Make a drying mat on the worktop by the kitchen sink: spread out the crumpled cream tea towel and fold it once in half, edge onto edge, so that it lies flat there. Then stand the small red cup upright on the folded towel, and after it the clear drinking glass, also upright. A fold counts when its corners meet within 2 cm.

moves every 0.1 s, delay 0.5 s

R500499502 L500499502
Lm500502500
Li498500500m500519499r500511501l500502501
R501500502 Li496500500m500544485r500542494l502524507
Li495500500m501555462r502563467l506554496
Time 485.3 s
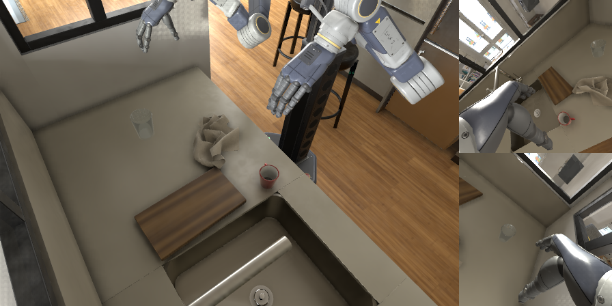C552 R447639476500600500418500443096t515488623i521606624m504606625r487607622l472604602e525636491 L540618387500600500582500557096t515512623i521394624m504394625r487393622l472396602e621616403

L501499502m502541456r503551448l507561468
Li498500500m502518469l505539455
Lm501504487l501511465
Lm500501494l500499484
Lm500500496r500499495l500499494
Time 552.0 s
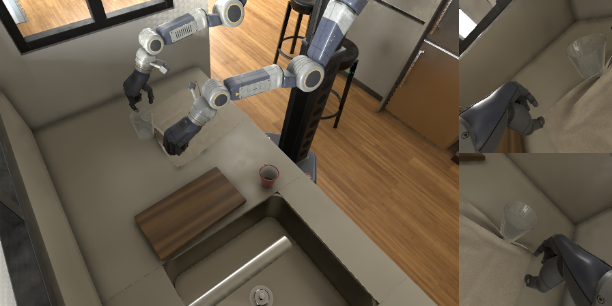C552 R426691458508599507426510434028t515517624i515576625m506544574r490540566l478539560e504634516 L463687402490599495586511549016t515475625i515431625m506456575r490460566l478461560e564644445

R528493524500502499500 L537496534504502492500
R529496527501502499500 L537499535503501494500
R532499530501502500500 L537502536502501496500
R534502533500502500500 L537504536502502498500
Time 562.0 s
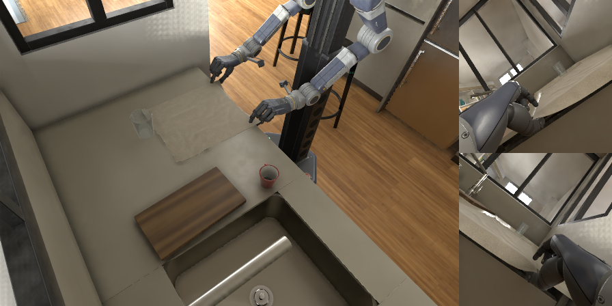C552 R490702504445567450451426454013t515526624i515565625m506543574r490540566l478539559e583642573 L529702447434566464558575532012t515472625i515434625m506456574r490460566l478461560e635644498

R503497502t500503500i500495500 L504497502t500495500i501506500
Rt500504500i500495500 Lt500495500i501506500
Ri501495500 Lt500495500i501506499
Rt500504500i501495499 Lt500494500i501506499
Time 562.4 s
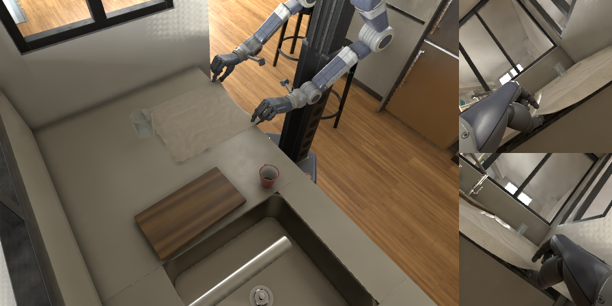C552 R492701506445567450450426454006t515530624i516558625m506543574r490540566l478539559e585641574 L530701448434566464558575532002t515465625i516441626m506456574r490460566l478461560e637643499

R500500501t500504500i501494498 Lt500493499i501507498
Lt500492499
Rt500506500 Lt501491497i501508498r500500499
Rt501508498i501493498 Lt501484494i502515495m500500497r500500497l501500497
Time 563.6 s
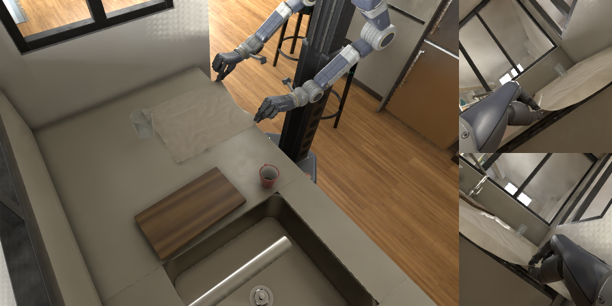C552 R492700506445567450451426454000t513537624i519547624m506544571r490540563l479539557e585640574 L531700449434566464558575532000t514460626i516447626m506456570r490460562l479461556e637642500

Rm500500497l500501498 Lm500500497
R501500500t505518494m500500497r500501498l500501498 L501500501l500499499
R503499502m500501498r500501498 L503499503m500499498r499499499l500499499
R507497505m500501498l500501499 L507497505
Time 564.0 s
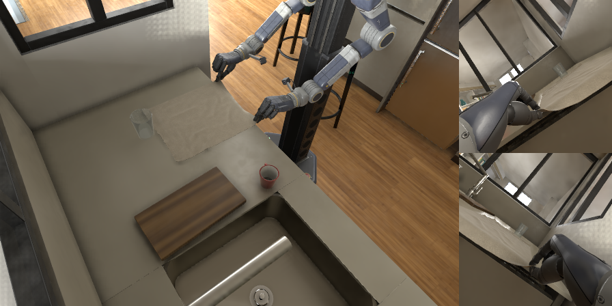C552 R492700506445567450451426454000t512537624i518547624m506544568r490540560l479539555e585640574 L531700449434566464558575532000t514460626i516447626m506456567r490460559l479461554e637642500

R510495507m500501499r499501499l500501499 L510495507r500498499l500499499
R509492507r499501499 L509491506500500499500
R503486503501500499500 L504485503501500498500
R496481497503500496500r500501499 L496480498503500496500
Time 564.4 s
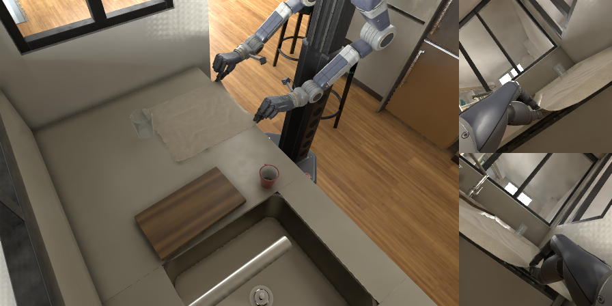C552 R492700506445567450451426454000t512537624i518547624m506544564r490541558l479540552e586640574 L531700449434566464558575532000t514460626i516447626m506456564r490459557l479460552e638642500

R488476491505500494500 L488477492504500494500
R481473487506501493500 L482474487504499492500
R475473483506501493500t506517494 L476472483504499492500
R470473481506501494500 L471472481504500492500
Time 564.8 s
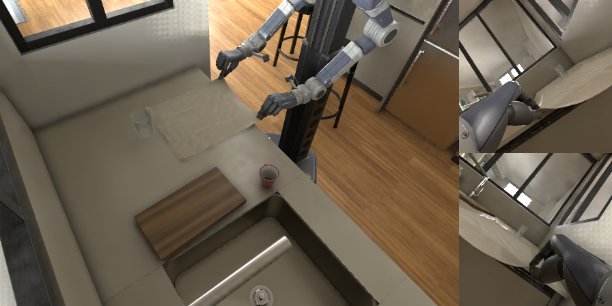C552 R496697508446568450450426454000t512537624i518547624m506545563r490542556l478541551e589636576 L535697451435567464559574532000t514460626i516447626m506455563r490458556l478458551e641638502

R466473480506501494500 L468473480504500492500
R465475478506501494500e435529512 L467475478505499492500
R465479475506501493500e441528490 L466479477505499492500
R465485474507501493500 L465484476505500492500
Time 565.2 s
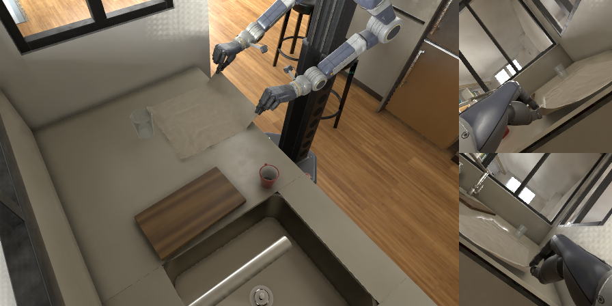C552 R490687504452576456444435449000t510538624i518545624m506545563r490543556l478541551e584638584 L529687447442575468566566537000t514460626i516447626m506455563r490457556l478458551e640638504

R464490472507501493500 L465490474505500492500
R464496472507501493500 L465496473505499491500
R464503473507501492500 L465503473505499491500
R464508475506501493500 L465508475504500492500
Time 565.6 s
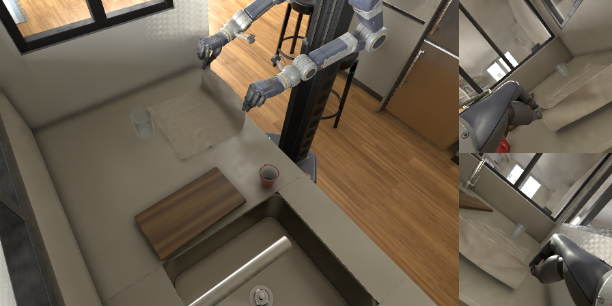C552 R475676495459583463438445445000t510539623i518545624m506545563r490543556l478541551e558651588 L515676438452583473572555541000t514460626i516447626m506455563r490457556l478458551e624649498

R465511477506501494500 L466511478504500493500
R468514479506501494500 L468514480504499493500
R471517482505501495500 L472517482504499494500
R474520484504501495500 L475519484503500494500
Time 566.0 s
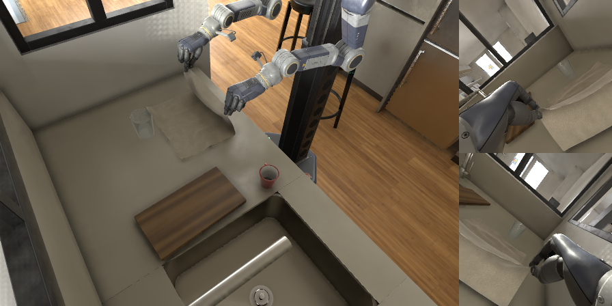C552 R460673483469591473431458440000t510539623i518545624m506545563r490543556l478541551e542658565 L499673427464591479579542545000t514460626i516447626m506455563r490457556l478458551e604658479

R476521484504501495500 L477521484503500495500
R477521484504500496500 L478521485503500495500
R479520485503500497500 L480520486503500496500
R483519488502501497500 L483519488502499497500
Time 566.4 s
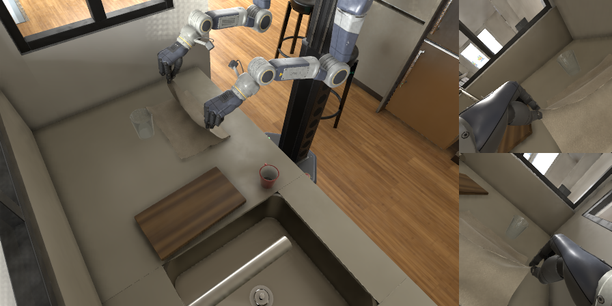C552 R445679473478596481427472438000t510539623i518545624m506545563r490543556l478541551e531657546 L485679417475596485582529548000t514460626i516447626m506455563r490457556l478458551e589657463

R487518492502501498500 L488518492501499497500
R492515495502500499500 L492514495501500498500
R496510497501500499500 L495510497
R498506499 L497506498500500500500
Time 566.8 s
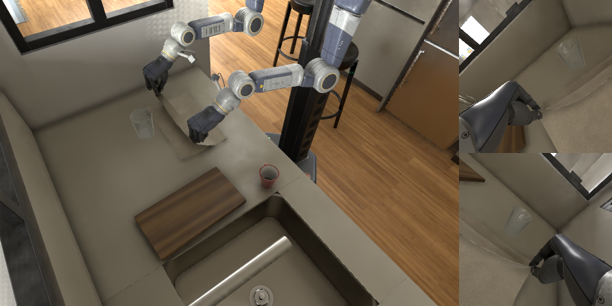C552 R434689465486598488425481437000t510539623i518545624m506545563r490543556l478541551e521652535 L474689410483598490585520549000t514460626i516447626m506455563r490457556l478458551e577653454

R499502500
hold
hold
hold
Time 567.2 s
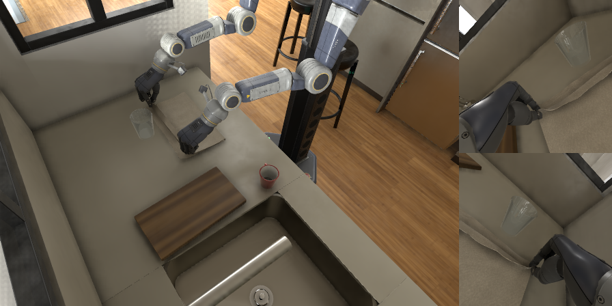C552 R428697462489599491424486437000t510539623i518545624m506545563r490543556l478541551e515649531 L469697406487599493585515551000t514460626i516447626m506455563r490457556l478458551e572650450

hold
hold
R502499501 L502499502
hold
hold
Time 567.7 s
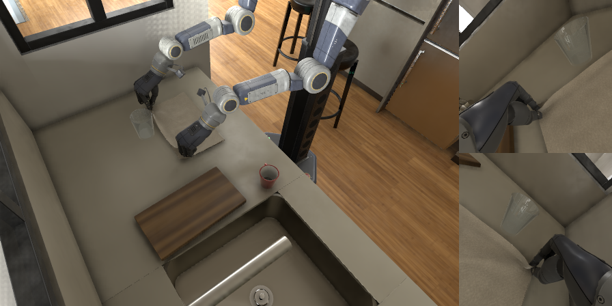C552 R428698461489599491424486437000t510539623i518545624m506545563r490543556l478541551e515648530 L468698406487599492585515551000t514460626i516447626m506455563r490457556l478458551e571650450

hold
R502500502499500502500t507514495i503487493 L500500500499500501500t503478492i504520491
R502501503497500503500t506506498i500498498m500499504r500499503l500500501 L500501500498500503500t502489496i502509496m500501504r499501502l501501503
R502501503495500506500t506494500i498513501m500499509r500499504l501498506 L500501501496500507500t501505498i499494499m500501509r500502506
R502500502493500508500t506488502i498520502m500500508r500498508l501498505 L501500500495500509500t501512499i499487500m500501507r500502509l501502507
R501499500495500506500t507487502i498521502m500500506r500499505l500499503 L500500500496500507500t501514499i498486500l500501504
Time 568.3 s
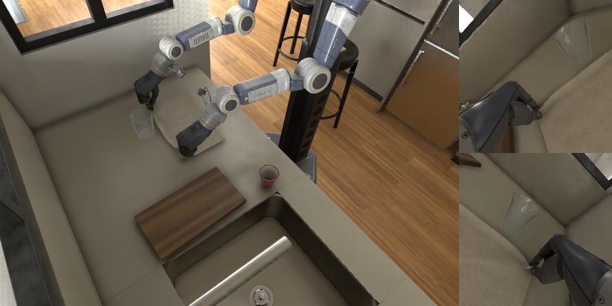C552 R428698461489599491424486437000t510539623i518545624m506545563r490543556l478541551e515648530 L469698406487599492585515551000t514460626i516447626m506455563r490457556l478458551e572650450

R498499499498500503500t502492501i499512501r500500502l500500502 L498499499m500500502
R497499498t500497500i499504500m500500502r500500502 L497499499t500504500i500497500m500500502r500500502l500500502
R497499498t499500500m500500502 L496498498m500500502
R496496497r500500502l500500502 L496495498t500499500m500500502
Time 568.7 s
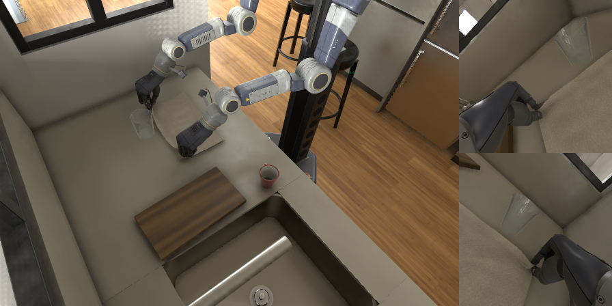C552 R428699462483597486425477438000t512536623i517552624m506544569r490542559l478540554e519651534 L468698406480597488584523550000t515461625i516445625m506456569r490459560l479459554e575652452

R496491497i500499500r500500502 L496491498m500500502l500500501e496496493
R499484499 L498484500e498497493
R501479501r500499501l501500501 L501479500
R503479503 L504478502
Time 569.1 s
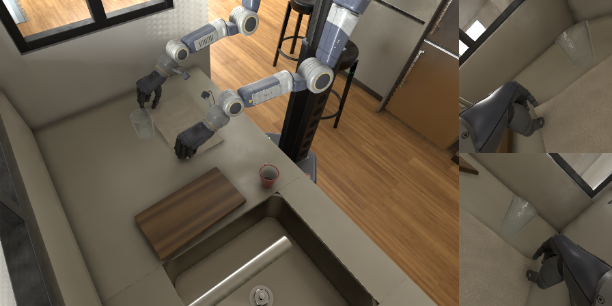C552 R427698461479596483426472439014t515527624i515567625m506544573r490541564l478540557e518651534 L467698405476596486583528549014t515474624i515433626m506456572r490460566l479461558e574651452

R505482504 L505481503
R504489503 L504489503
hold
R500499500
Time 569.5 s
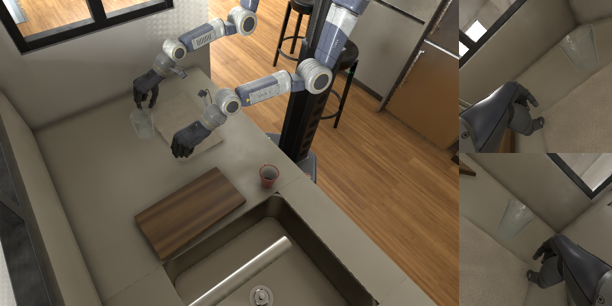C552 R426692460479596483426472439013t515527625i515567625m506544574r490541566l478540559e518650533 L465692404476596486582528549013t515473624i516433626m506456574r490460566l478461559e573651450

hold
hold
hold
R511500507 L509499507499500501500
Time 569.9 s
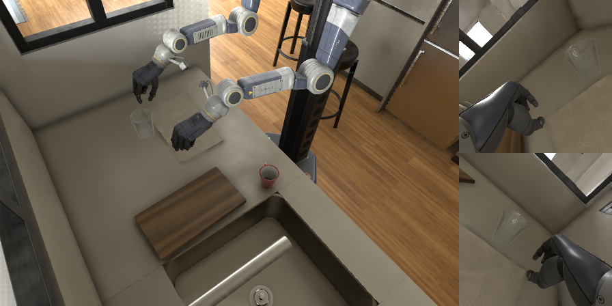C552 R427687461479596483426472439013t515527625i515566625m506544574r490540566l479540560e519651533 L467687405476596486582528549013t515473624i516433626m506456574r490460566l478461559e574651451

R522501514499500501500 L519501514499500502500
R533502522498500502500 L530503522499500502500
R542502527497500503500 L537502528498500503500
R546503529 L540503531498500503500
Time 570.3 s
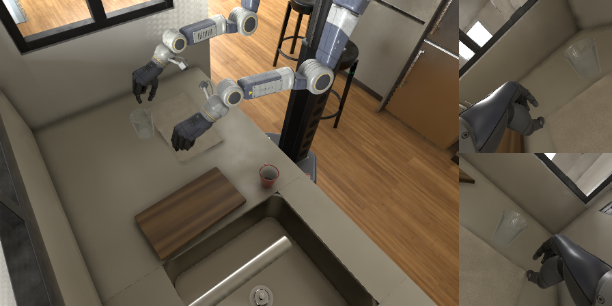C552 R427687460479596483426472439013t515527625i515566625m506544574r490540566l479540560e518651533 L466687404476596486583528549013t515473624i516433626m506456574r490460566l478461559e574651451

R543505528498500502500 L539505529498500502500
R534512522 L531512523499500501500
R525518516499500501500 L522518516500500501500
R515519509 L513519509
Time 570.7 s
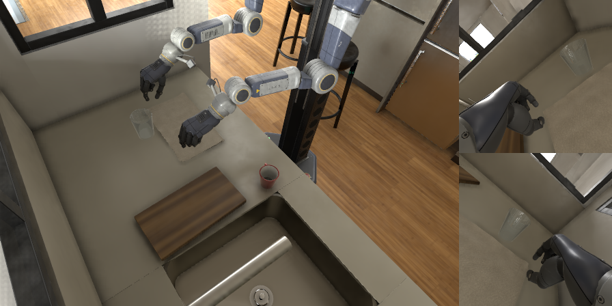C552 R437688467477595481427470439013t515527625i515566625m506544574r490540566l479540560e530657546 L476688411473595484582531549013t515473624i516433626m506456574r490460566l478461559e587657461

R508517504 L507517505
R503512502 L503513502
R502507501 L502507501
R501497501 L501497501
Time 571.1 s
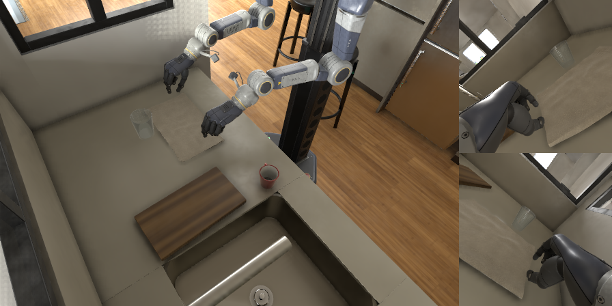C552 R454692478474594478428466440013t515527625i515566625m506544574r490540566l479540560e541659563 L491691423470594482581535548013t515473624i516433626m506456574r490460566l478461559e600659474

R500488501t501495500i500504500 L502488500t500505500i500496500
R496476500501499499500t501486500i500513500 L506476497501499498500t500514500i500488500
R493467499503498497500t500479500i500520500 L513469493503497495500t500521500i500480500
R488461497505498495500t500482500i500518500 L521465488506494492500t500518500i500482500
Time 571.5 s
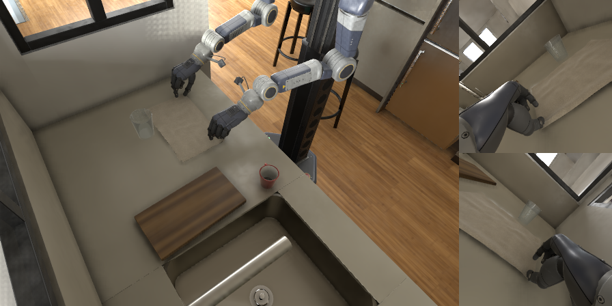C552 R457698480473594478428465440013t515528624i515566625m506544574r490540566l479540560e542659565 L493698424470594482580535548012t515472624i516433626m506456574r490460566l478461559e602659476

R484460496505497494500 L526465485507493490500
R486467497505497494500 L523472487506494491500t500505500
R491476498504498496500 L516480491505495493500
R496487500 L509489495
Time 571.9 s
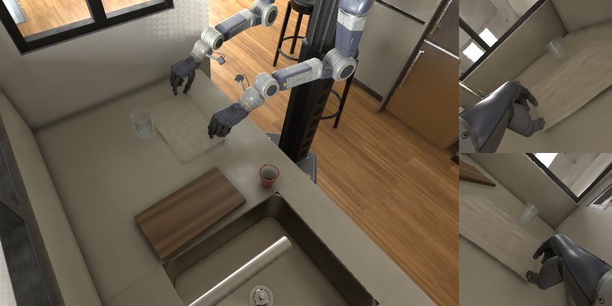C552 R456691480475594479428467439025t515519625i515575626m506544574r490540566l479540560e540659562 L495691424472595483581532550025t515481624i516426626m506456574r490460566l478461559e602659476

hold
hold
hold
hold
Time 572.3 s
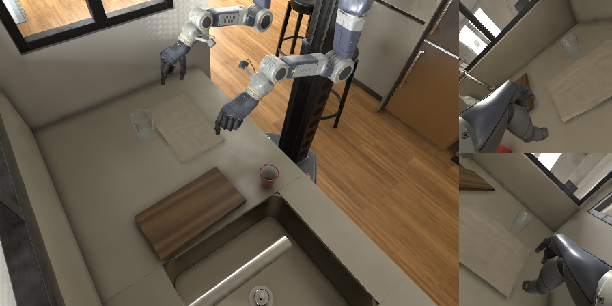C552 R450675478484598486428479434047t515505624i515589625m506544574r490540566l479540560e532658550 L506678418487599491578516560047t515496624i516411626m506456574r490460566l478461559e598659472

Lt500501500i500497500m500500504
Lt500506500i503491500m499495522
Lt500512500i506487500m498472544
L501499501t500514499i506487499m499449544
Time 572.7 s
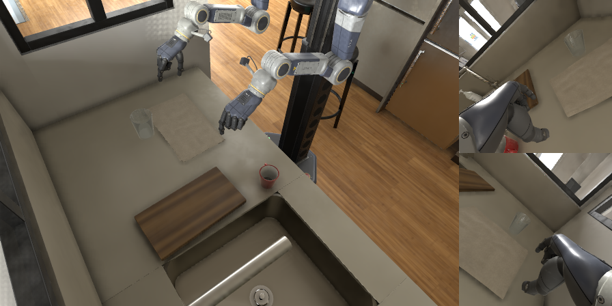C552 R449674479484598486428479434047t515504624i515589625m506544574r490540566l479540560e532658549 L507677417488599491578515561047t515496624i516411626m506456574r490460566l478461559e597659472

Lt500510498i505492498m499448526
Li503497499m502463507
Lm502482500
hold
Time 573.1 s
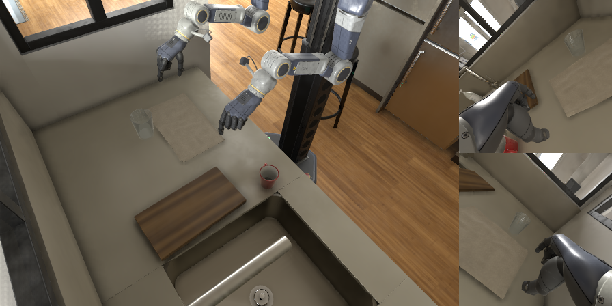C552 R449674478484598486428479434047t515504624i515589625m506544574r490540566l479540560e532658549 L506677417488599491578515560061t515502625i518402626m505451599r490460566l478461559e597659472

hold
Rt500499500i500502500m500500502
Rt500494500i503507500m499502517
Rt500489500i506512500m498519539
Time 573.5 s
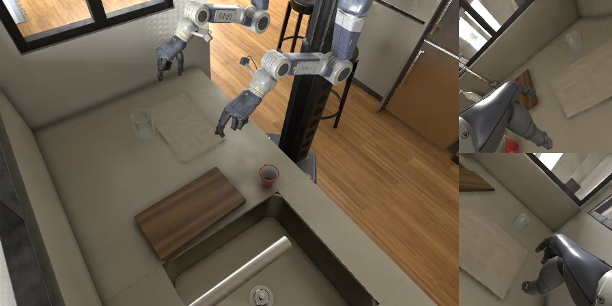C552 R449674478484598486428479434047t515504624i515589625m506544574r490540566l479540560e532658549 L507677417488599491578515560096t515512623i523397625m505398626r490460566l478461559e597659472

Rt500486499i506511500m499551546
Rt500489498i505507499m501554532
Ri503505499m502539512
Rm501520500
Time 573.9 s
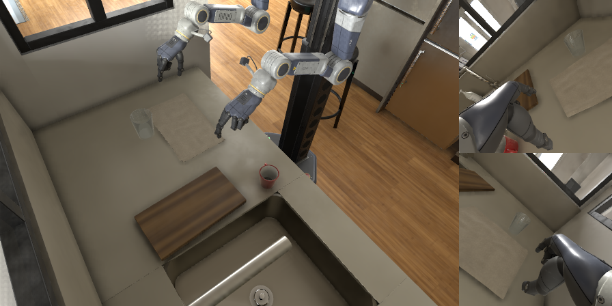C552 R449674478484598486428479434050t515503625i516592626m506543580r490540566l479540560e532658549 L507677417488599491578515560096t515512623i524397625m506393625r490460566l478461559e597659472

hold
Rm500505499
L502499499t500493501i500504500m500505500
L506499494500499499500i500504500
